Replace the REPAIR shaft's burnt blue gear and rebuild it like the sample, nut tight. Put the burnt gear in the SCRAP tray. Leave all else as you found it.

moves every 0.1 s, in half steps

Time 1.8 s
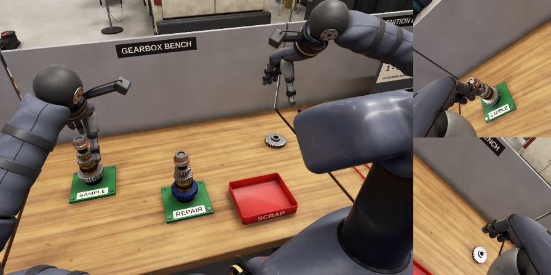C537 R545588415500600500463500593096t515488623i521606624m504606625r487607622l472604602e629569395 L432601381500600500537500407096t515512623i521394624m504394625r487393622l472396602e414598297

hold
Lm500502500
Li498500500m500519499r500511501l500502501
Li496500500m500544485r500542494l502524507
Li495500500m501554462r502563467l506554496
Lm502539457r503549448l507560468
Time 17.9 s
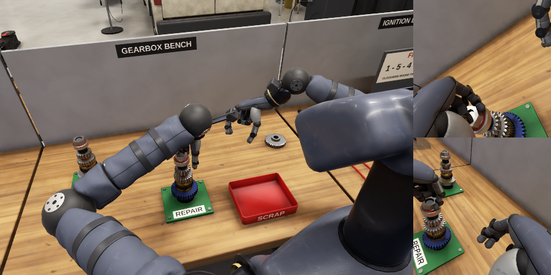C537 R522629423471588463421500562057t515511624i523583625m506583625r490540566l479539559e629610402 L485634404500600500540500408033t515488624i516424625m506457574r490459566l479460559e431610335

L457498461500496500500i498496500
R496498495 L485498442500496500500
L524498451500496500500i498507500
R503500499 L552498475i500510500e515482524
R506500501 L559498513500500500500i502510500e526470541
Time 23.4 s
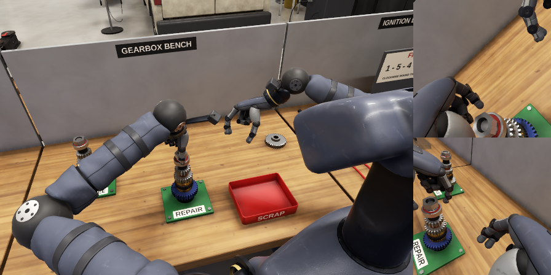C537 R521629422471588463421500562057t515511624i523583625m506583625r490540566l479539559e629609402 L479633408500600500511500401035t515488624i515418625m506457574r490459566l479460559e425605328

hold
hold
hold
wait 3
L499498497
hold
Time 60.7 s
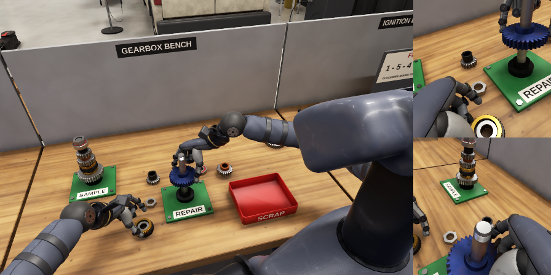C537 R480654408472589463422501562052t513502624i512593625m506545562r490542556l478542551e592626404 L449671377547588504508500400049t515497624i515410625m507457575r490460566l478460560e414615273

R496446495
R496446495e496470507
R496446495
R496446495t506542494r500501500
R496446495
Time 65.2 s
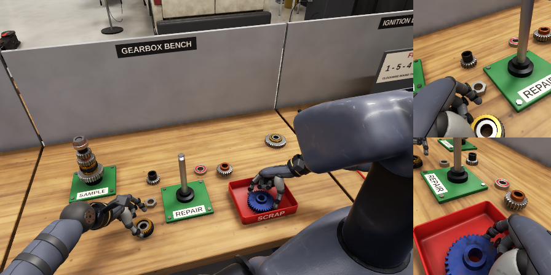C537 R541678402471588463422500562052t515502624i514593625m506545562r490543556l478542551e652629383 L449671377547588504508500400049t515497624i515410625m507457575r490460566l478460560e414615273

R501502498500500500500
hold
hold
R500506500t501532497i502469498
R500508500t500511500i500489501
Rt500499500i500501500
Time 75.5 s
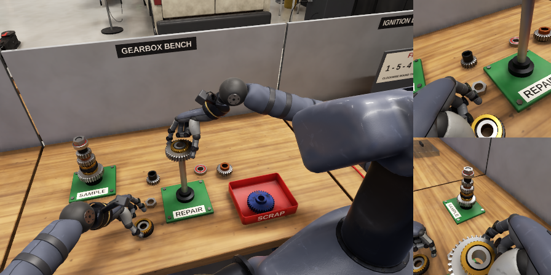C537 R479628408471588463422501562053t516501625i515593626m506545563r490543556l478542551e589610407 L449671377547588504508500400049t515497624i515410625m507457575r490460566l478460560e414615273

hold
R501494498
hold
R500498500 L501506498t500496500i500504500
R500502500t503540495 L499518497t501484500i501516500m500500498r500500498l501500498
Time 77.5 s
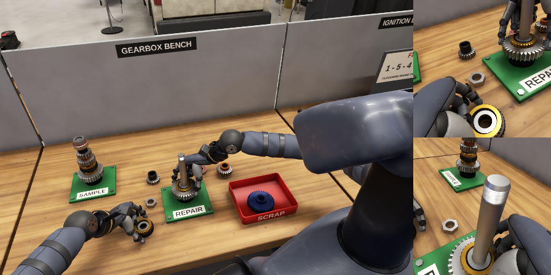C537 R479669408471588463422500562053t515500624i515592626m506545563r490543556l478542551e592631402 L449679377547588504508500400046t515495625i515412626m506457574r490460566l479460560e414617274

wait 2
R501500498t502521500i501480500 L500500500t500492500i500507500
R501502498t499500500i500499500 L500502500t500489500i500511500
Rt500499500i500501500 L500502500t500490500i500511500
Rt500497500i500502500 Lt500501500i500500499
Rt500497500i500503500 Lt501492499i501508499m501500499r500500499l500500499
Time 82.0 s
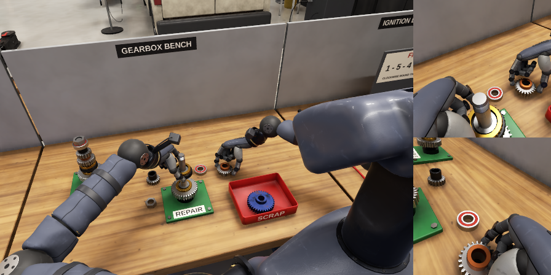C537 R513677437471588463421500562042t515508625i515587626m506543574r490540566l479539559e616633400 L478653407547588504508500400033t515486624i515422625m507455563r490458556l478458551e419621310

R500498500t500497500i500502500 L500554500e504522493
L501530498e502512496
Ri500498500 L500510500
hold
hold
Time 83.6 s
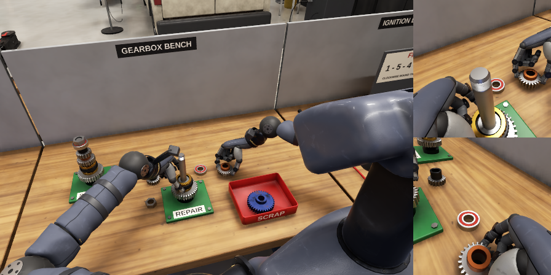C537 R513677437471588463421500562032t515514624i515579625m506544571r490540563l479539557e615633400 L476661407547588504508500400046t514495624i515412625m507457568r490459560l478460554e419623309

R500490500m500500497r500500497l500500498 L427484534m500499504r500500504
R496470498t502527495m500500497r500500497l500500498 L418498547l500500502
R492444494 L420512557r500500502l500501502
R483418484m500500497r500501497l500501498e500462513 L425526560m500500501l500500502
R472400476e491452518 L433538557l500500502
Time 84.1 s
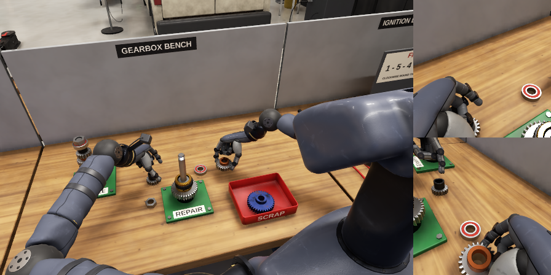C537 R511667435471588463422500562032t514514624i515579625m506544566r490540558l479540553e616628402 L455661421547588503508500400046t515495624i515412625m507456574r490460566l478461558e422624316

R464394469e482452517 L452542543
R459398462m500501498r499501499l500501499e475454516 L472540526
R455402458 L487524511
R451406456
R447412451t503527494r500502499l500501499
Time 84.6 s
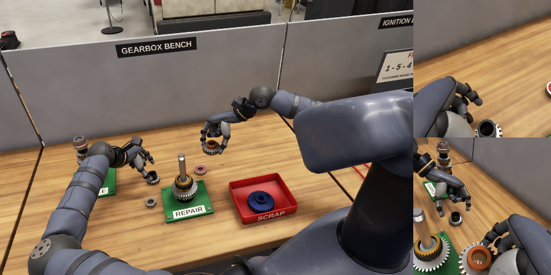C537 R499641425471588463421500562032t514514624i515579625m506545563r490541557l478541552e608616406 L448669428547588504508500400046t515495624i515412625m507456574r490460566l478461560e426627322

R441418448 L501500498
R434432442
R429450437
R439482445e446480499
R455504460e465490497
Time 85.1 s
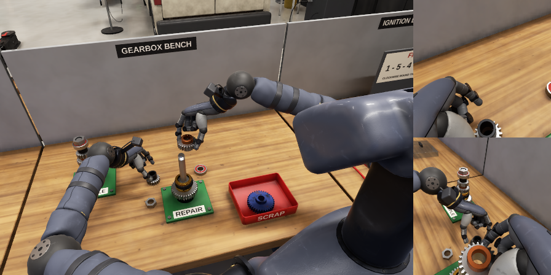C537 R483626411471588463421500562032t515514624i515579625m506545563r490543556l478542551e592607407 L448669428547588504508500400046t515495624i515412625m507456574r490460566l478461560e426627322

R476508481
hold
hold
R503498499
L501502498t500496500i500504500
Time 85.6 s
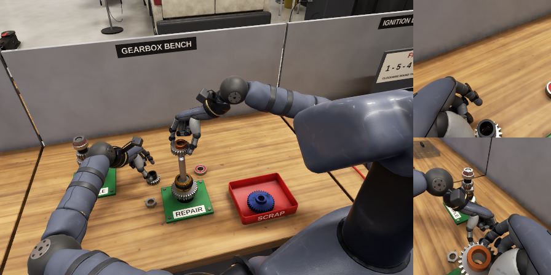C537 R479627408471588463421500562032t515514624i515579625m506545563r490543556l478542551e590607407 L448669428547588504508500400046t515495624i515412625m507456574r490460566l478461560e426627322

R498502499 L498520499t500495500i500505500
R498508499 L498538499t500499500i500501500
R498516499 L500546500t500493500i501507500m500500499r500500499l501500499
R500526500 L500542500t500498500i500501500m499500500r500501500l501500500
R502548501 L500526500t500491500i501510500m500500499r500500499l500500499
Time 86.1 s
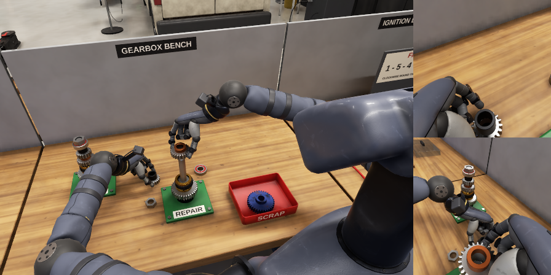C537 R479631408471588463421500562032t515514624i514579625m506545563r490543556l478542551e590610407 L448678427547588504508500400036t515488624i515419625m506456574r490460566l479461559e428631322

R502572501 Lt500501500i500498500m500500501r500500501l500500501
R500588500
R500590500 Lt500504500
R500568500 L501498498
R500538500e506516497
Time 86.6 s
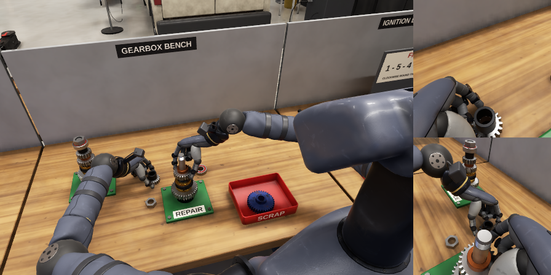C537 R479653408471588463421501562033t515514624i514578625m506545563r490543556l478542551e592621405 L448679428547588504508500400038t515489624i515417625m506456575r490460566l479461560e428631322

R501514498e504502500
hold
hold
R500500500t501521497i503480497 L500500500t500495500i500504500
R500502500t500507499i501493499 L500502500t500488500i500512500
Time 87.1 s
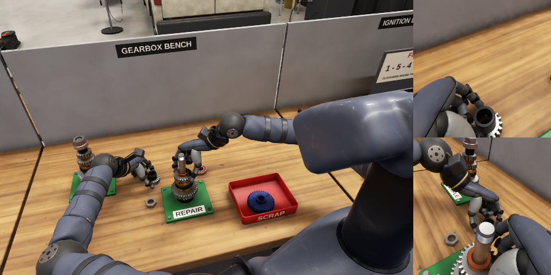C537 R479655408471588463421500562033t515514624i515579625m506545563r490543556l478542551e592622405 L448679428547588504508500400037t515488624i515418625m506456575r490460566l479461560e428632322

Rt500499500i500501500 Lt500496500i500505500
Rt500498500i499502500 Lt500494499i500505499m500500499r500500499l500500499
Rt500497500i499503500 Lt501489498i501510498m500500497r500500497l500500497
R502498501t500496500i500504500 Lt501482497i502516497l501500497
R508488511503500499500t500492500i500508500m500499505r500498504l501498503 Lt501484497m500500497r500500497l501499497
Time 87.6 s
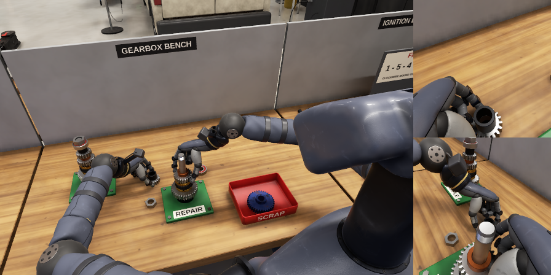C537 R479655408471588463421500562039t515510624i514583625m506545563r490543556l478542551e592622405 L448679428547588504508500400026t515481624i515425625m506456572r490460564l479461558e428632322

R515480524506500497500t500495500i501506500m500498507r500499503l501497504 Lt501482497i502517497m500500497r500500497l501499497
R526488553515500490500m500499507r500498506l500499503 L502496501m500500497r500500497
R533504579523500483500m500500506r500500504l500499502 L502490501m500500497r500500497l500500498
R532524585527500478500m500501504r500500504l500500502 L502472501m500500497r500500497l500500498
R526542579529502475500r500500502 L501450498
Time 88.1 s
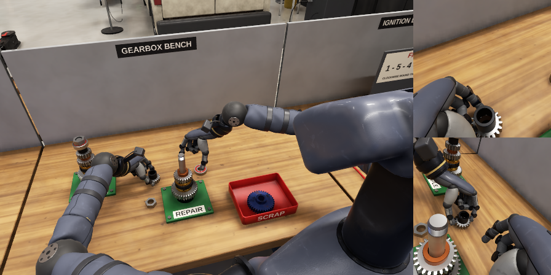C537 R485654421480595475421500562046t515505624i515589625m506543572r490541562l478540555e593617406 L448678428547588504508500400025t515480624i516425625m506456568r490460560l479460554e428631322

R520560569531502476500t500501500m500500501r500500502l500500502 L506422494m500500497r500499498l500499498e481462492
R515570560530500478500m500500501r500500502 L515402490e479454489
R510570541523500483500l500500502 L525396484m500500497r500499498e480456487
R504558522515500490500r500499501l501500502 L534398479e482460486
R502532508r500499501 L539402473t502483496m500499498r499499499l500499499e484462487
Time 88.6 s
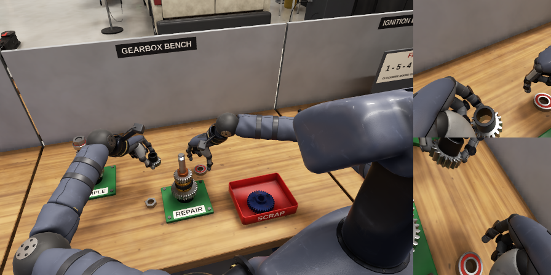C537 R490671438499600498422501562046t515505624i515589625m506544574r490541565l478540558e588619405 L452655425547588504508500400025t515480624i516425625m506456564r490459557l478459552e423620319

R502510501503500499500 L544408469e485462485
L553414465
L560422460r500498499
L569434455
R500500500 L571452452
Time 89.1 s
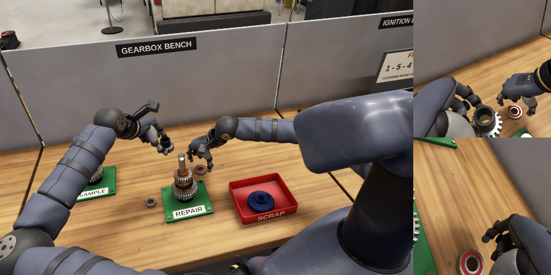C537 R490674439500600500422500562046t515505624i515589625m506544574r490540566l479540559e588619405 L466633415547588504508500400025t515480624i516425625m506455562r490457556l478458551e419612315

L563476459
L547498468
L525506484
L507504495
hold
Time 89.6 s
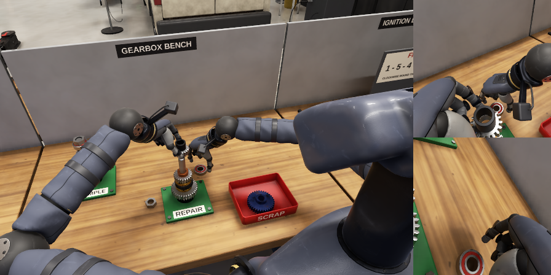C537 R490674439500600500422500562046t515505624i515589625m506544574r490540566l479540559e588619405 L478629407547588504508500400025t515480624i516425625m506455562r490457556l478458551e419611314

hold
Lt503483497
Rt500498500i501502500m500500504
Rt500493501i503508501m499505523
Rt500487500i506512501m498523542
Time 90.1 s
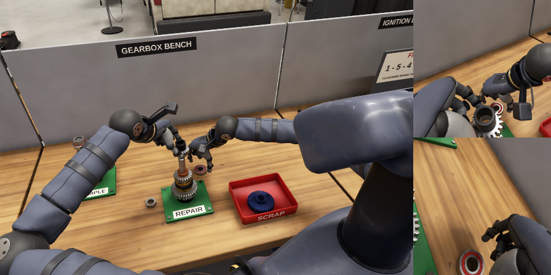C537 R490674439500600500422500562051t515502625i516592626m507543583r490540566l479540559e588619405 L478629407547588504508500400026t516480624i516425625m506455562r490457556l478458551e419611314

Rt500486499i506512499m497554543
Rt500490498i505508498m499551526
Rm503537506
Rm503516499
hold
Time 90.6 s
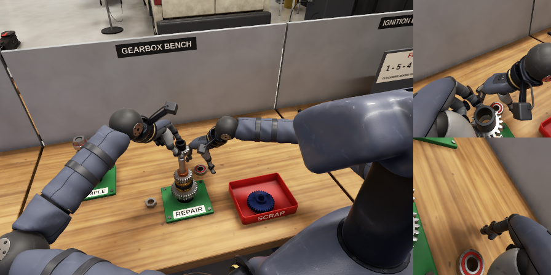C537 R490674439500600500422500562096t515488623i523601626m506604625r490540566l479540559e588619405 L478629407547588504508500400026t516480624i516425625m506455562r490457556l478458551e419611314

Rt500504501i501499500m500495500
R501500498t500512501i501491499m500488500 L499502497
R501502498t500516501i500492499m500488500 L499508497
R502506501t500513500i500494498m500488500 L499518497
R502506501t500511500i500491499m500489500 L501530498
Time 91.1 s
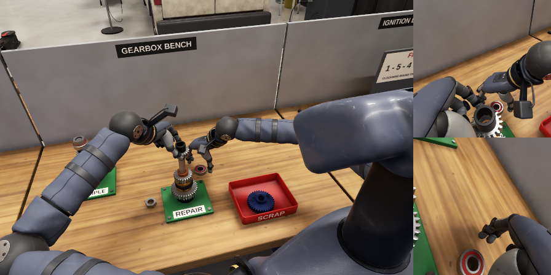C537 R490674439500600500422500562073t515504624i524591625m506592625r490540566l479540559e588620405 L478631407547588504508500400026t516480624i516425625m506455562r490457556l478458551e418612313

R500506500t500505500i500497500m500497500 L500554500e498516487
R501508498t500504500i500497500m500498500 L500572500
R501510498t500504500i500497500m500498500 L501562498
R500510500t500510499i500494500m500494499r500500498l500500498 L501540498
R500508500t500502500i500498500m500499500r499500500l500499500 L500518500
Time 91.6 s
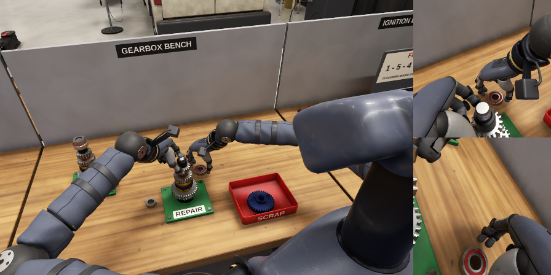C537 R490676439500600500422500562058t515511624i524584625m506585625r490540566l479540559e588621405 L478645407547588504508500400026t516481624i516425625m506455562r490457556l478458551e418617311

R501508498t500497500m500499500r500500501
R501506498m500501500r500500501l500500501
R501504498
R500504500
hold
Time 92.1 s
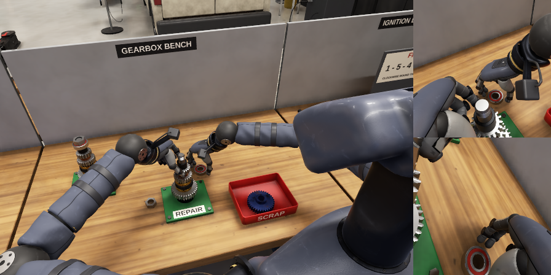C537 R490678439500600500422500562058t515510624i524583625m506584625r490540566l478539559e588622405 L477647407547588504508500400026t516481624i516425625m506455562r490457556l478458551e418618311

hold
hold
R503502499t500509500i500491500m500492500 L501500498t500491499i500509499
Rt500513500i500488500m500488500 L501502498t500499500i500501500
Ri500489500m500489500 Lt500501500i500499500
R500500500t500502500i499500500m500501500 Lt500503500i500497500
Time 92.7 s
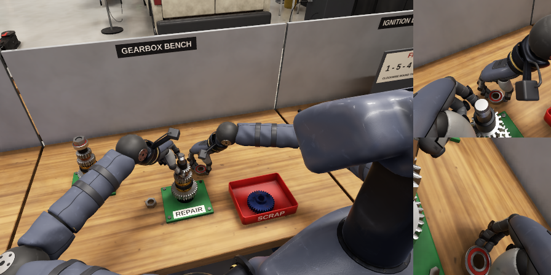C537 R491679439500600500422500562041t515518625i524574625m506575625r490540566l478539559e588622405 L478647407547588504508500400028t516482625i515424626m506455562r490457556l478458551e418618310

Rt501509498i499498499m500499499r500500497l501500498 Lt500504500i500497500
Rt501518496i499495499m500495498 L497500501t500508500i500493500m500501503r500501502l500501501
Ri500492499m500493498r500500497l501500497 L487490500499500502500t500506500i500495500m500501506r500504504l501503503
R500498500t501518496i499488498m500489497r500500497 L472482497499500506500r500501505l500501504
R500496500i499488498r500500497l501500498 L447500490500500518500m500500506r500501503l500501503
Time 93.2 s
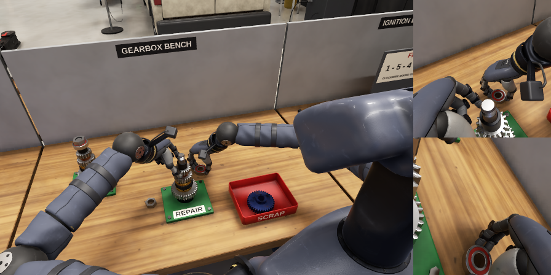C537 R491679439500600500422500562039t515521624i524575625m506576625r490540562l479539556e588622404 L475645407545589503508500400038t516490625i515417626m506456567r490459559l478460554e418617310

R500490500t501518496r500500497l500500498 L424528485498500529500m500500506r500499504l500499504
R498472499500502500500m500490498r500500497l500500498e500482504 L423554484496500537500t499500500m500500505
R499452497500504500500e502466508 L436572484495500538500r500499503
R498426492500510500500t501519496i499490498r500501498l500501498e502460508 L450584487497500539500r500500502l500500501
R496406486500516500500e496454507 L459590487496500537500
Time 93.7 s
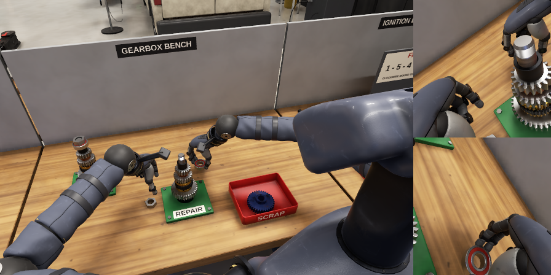C537 R490669438500600500424500565039t515520624i524574625m506575625r490540559l479540553e588616406 L455661403515599501508500400039t515490625i515417626m506456574r490458564l478459558e416617304

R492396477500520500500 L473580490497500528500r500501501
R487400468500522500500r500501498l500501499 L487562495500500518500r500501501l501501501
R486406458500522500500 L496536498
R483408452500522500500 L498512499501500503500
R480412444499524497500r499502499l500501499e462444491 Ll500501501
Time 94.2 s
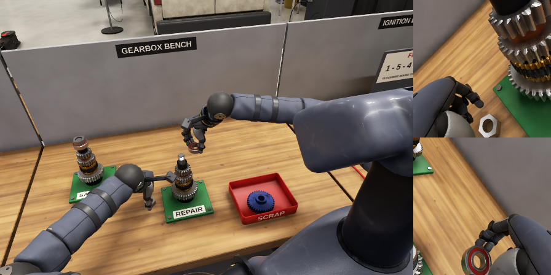C537 R487643429499600500439500579039t515520624i524574625m506575625r490541556l478541551e583604406 L451675402500600500508500400038t515490625i515417626m506456574r490460566l479461559e417621304

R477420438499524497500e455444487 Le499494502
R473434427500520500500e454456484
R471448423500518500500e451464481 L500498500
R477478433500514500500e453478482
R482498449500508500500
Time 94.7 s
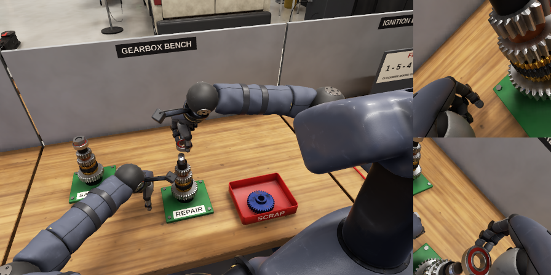C537 R480628412500600500453500588039t515520624i524574625m506575625r490543556l478542551e571593402 L451675401500600500508500400038t515490625i515417626m506456574r490460566l478461560e417620305

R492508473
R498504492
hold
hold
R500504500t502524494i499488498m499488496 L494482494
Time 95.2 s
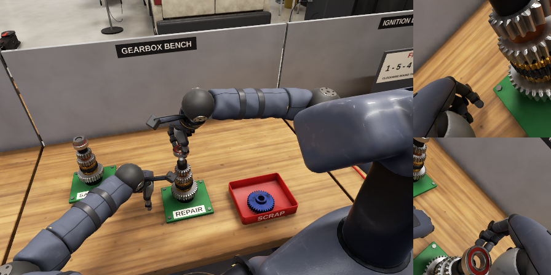C537 R478629407500600500455500589039t515520624i524574625m506575625r490543556l478542551e569593401 L451674402500600500508500400038t515490625i515417626m506456574r490460566l478461560e417620305

R502508501t503536487i498481495m499482493r500500501l501500501 L485466490
R503514499t504540485i498479495m499480493 L464458478
R501516498500492500500t504541484i498478494m500479493 L445458466
R501516498500454500500r500500499 L436458459
R501522498499412497500l500500499 L436464459
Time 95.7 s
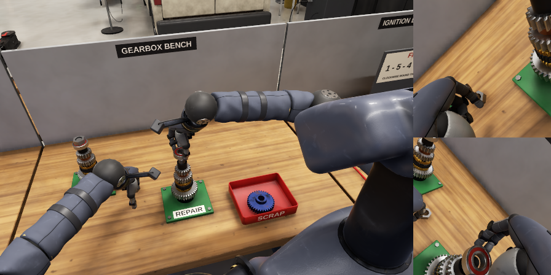C537 R479631407500600500450500586038t515521624i525573625m506575625r490543557l478542552e572596403 L442665396500600501508501400038t515490625i515417626m506456574r490460566l478461560e414615295

R503516504498396499500e559528520 L452472472e496488469
R503516504500398500500e545520513 L468480483e496486473
R501516503499402502500e526526507 L481488490e498486487
R500516500498404499500
R501516503498404499500
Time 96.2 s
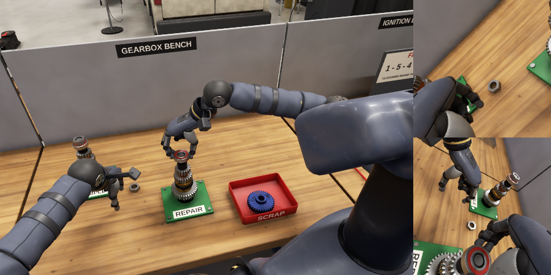C537 R479634407501600500400501506037t518521624i525573625m507574625r490543556l478542551e580602406 L432659390500600500508500400038t515490625i515417626m506456574r490460566l478461560e413611288

R501516503498402499500
R502516501499412502500
R500518500499480502500
R500518500500554500500t500540484e539498512
R502520501501586498500e549486515
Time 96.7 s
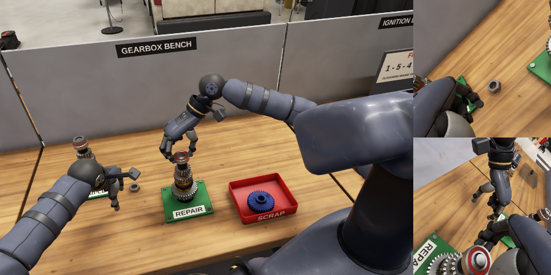C537 R479635407500600501404500473037t515521624i525573625m507574625r490543556l478542551e577605405 L432659390500600500508500400038t515490625i515417626m506456574r490460566l478461560e413611288

R502522501498592499500e536478510
R501524503498594499500e514494503 Le500502500
R500524504498598499500t509540485m498477492e492504498 Le500500500
R502526505498604499500
R502524505501610498500t511540484
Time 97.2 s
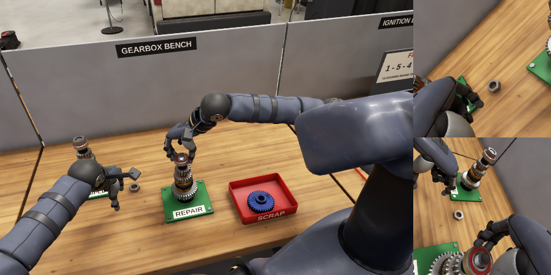C537 R478638407500600499417500556037t511522624i526572625m506575625r490543556l478542551e578602405 L432659390500600500508500400038t515490625i515417626m506456574r490460566l478461560e413611288

R500520504501606498500
R502518505501568498500
R503518504499528497500t512541484i495480494
hold
R504518505499502497500
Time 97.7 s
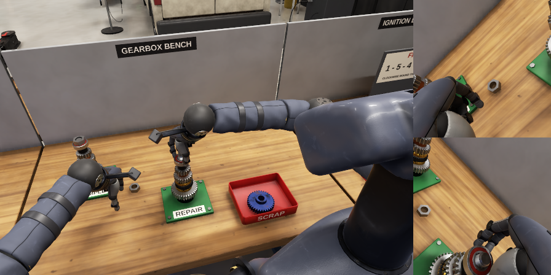C537 R478638407499600500455499589037t512521624i526572625m505574625r490543556l478542551e569600402 L432659390500600500508500400038t515490625i515417626m506456574r490460566l478461560e413611288

hold
hold
L498502504
Rt510541483i495479494m500480492 L497504505
hold
